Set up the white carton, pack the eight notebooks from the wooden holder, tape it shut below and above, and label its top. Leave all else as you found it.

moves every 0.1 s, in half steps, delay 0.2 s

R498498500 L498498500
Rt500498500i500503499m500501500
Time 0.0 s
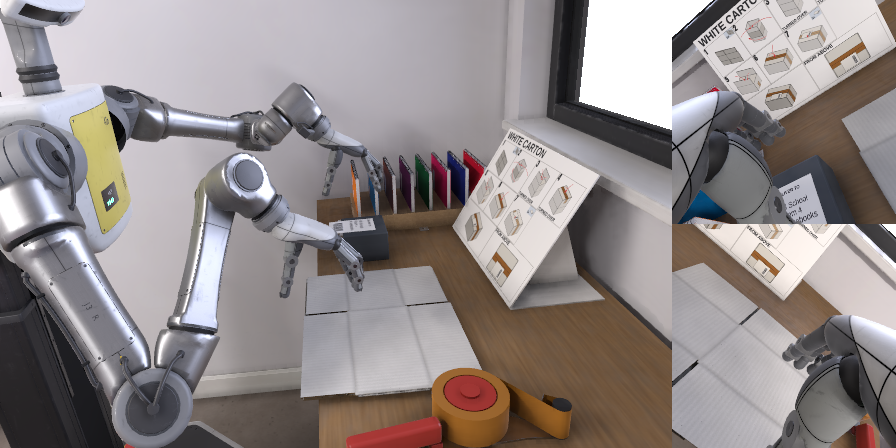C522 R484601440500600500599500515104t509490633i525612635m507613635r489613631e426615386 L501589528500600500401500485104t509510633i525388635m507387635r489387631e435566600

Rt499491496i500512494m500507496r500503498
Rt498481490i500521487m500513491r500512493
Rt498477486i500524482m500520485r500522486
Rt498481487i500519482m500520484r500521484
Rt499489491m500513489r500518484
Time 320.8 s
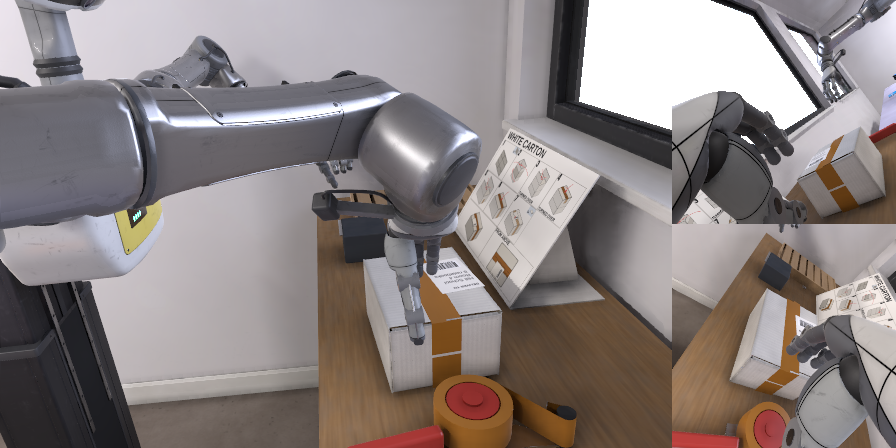C522 R515575378500600501514500599104t508482628i525621630m507621631r488622627e443509306 L492584540529568432471574561054t513484634i525414636m506414635r489414632e407515603

hold
hold
hold
hold
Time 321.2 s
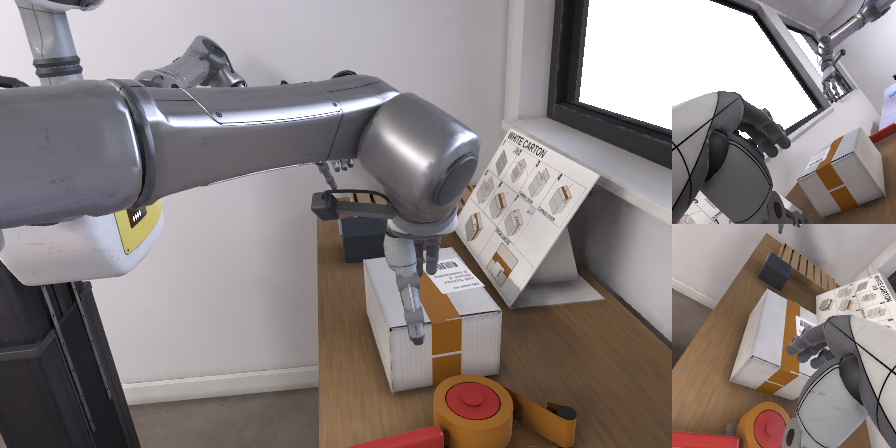C522 R515575378500600501514500599104t508482628i525621630m507621631r488622627e443509306 L492584540529568432471574561069t512491634i525407636m506407635r489406632e407515603

hold
hold
hold
hold
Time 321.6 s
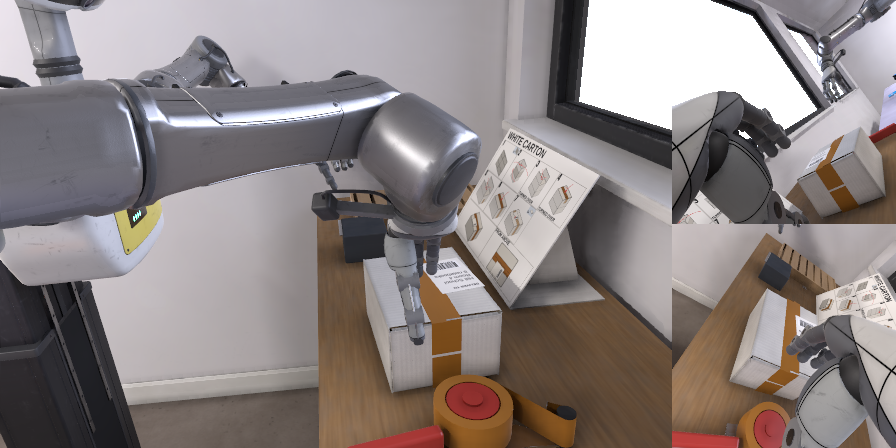C522 R515575378500600501514500599104t508482628i525621630m507621631r488622627e443509306 L492584540529568432471574561069t512492634i525407636m506407635r489406632e407515603

hold
hold
hold
hold
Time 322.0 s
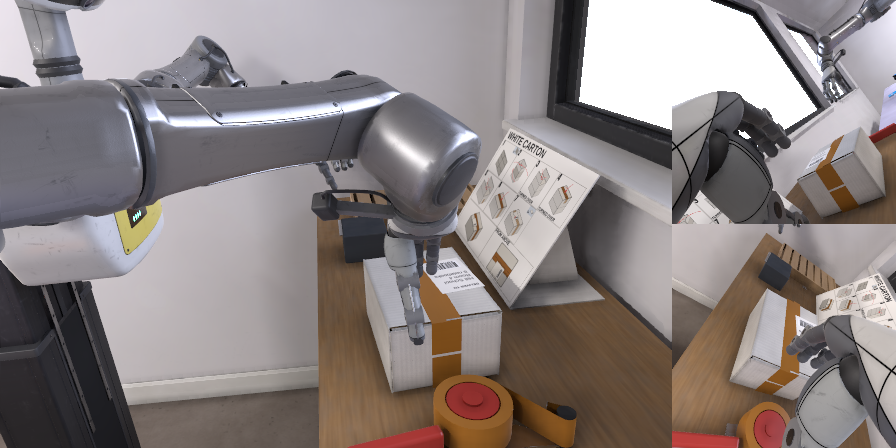C522 R515575378500600501514500599104t508482628i525621630m507621631r488622627e443509306 L492584540529568432471574561069t512492634i525407636m506407635r489406632e407515603

done
